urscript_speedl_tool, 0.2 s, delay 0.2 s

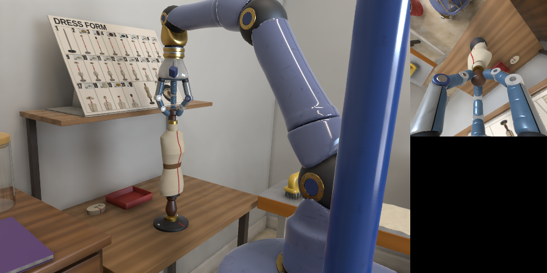R -88 138 963, 0 100 1, -90 0 43, 21, tips 0 -18 145, 16 8 145, -16 8 145. Base. Camera 492, 1 21 98, 100 -4 0

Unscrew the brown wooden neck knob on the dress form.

speedl(in_tool([-0.005, 0.000, 0.000, -0.02, -0.01, -2.14]), a=5)
rq_move(244)
set_thumb([0.000, 0.000, 0.000])
set_index([0.008, 0.002, 0.001])
set_middle([-0.007, 0.000, 0.005])
set_base([0.000, 0.000, 0.00])
